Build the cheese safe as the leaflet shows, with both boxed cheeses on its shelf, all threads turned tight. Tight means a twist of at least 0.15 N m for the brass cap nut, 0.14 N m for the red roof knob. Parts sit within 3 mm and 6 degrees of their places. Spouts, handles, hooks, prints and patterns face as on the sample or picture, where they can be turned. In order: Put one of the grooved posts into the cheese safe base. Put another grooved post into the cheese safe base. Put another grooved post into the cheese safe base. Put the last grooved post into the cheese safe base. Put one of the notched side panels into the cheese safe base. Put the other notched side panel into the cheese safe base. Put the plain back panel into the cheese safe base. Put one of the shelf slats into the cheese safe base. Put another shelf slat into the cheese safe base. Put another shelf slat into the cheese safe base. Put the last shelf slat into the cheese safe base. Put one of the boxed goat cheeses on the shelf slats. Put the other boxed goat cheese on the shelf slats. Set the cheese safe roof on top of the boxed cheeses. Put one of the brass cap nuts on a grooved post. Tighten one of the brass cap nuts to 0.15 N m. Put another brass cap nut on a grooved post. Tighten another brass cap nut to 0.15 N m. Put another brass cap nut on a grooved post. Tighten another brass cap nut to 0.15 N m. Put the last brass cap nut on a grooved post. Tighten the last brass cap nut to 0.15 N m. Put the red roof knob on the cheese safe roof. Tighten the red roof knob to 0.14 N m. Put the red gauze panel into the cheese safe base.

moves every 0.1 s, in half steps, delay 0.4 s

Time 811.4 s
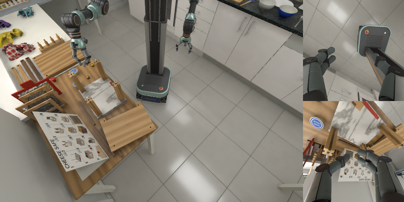C559 R392663419498590456596490475016t500484644i512517645m488516645e412629521 L567725519500600500402500519090t500554645i512447647m488447647e584620581

hold
hold
hold
B502500499
B510500496
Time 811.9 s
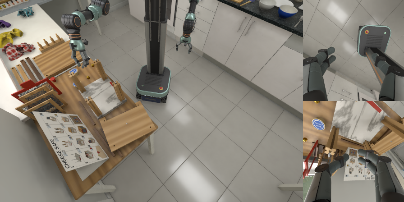C559 R391663417494590457594490467021t500480645i512518646m488518646e414628517 L567725519499600500402500519090t500554645i512447647m488447647e584620581

B521500492
B531499488
B540499485
B550499482
B556499479
B559498477
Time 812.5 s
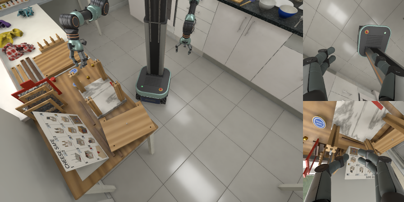C559 R388662414493590456593490466021t500480645i512518646m488518646e412628514 L566725513499600499402500521090t500554645i512447647m488447647e583620576

B562498477
B564498476
B562498476
B561498476
B556498479
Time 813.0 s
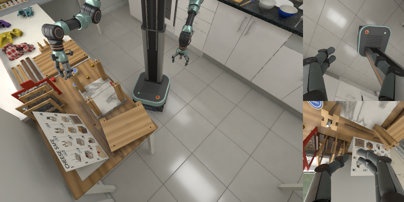C559 R370663393490590457590490459021t500480645i512518646m488518646e403628494 L555725478499600500404499528090t500554645i512447647m488447647e578620543

B550498481
B542499484
B532500487
B523500491
B513499495
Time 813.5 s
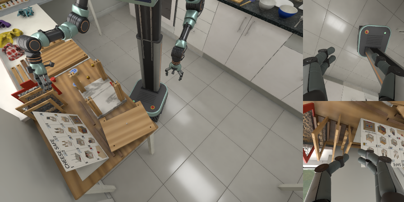C559 R347663373487590458587490451021t500480645i512518646m488518646e389628470 L539725442499600500407500537090t500554645i512447647m488447647e567620504

hold
hold
hold
hold
hold
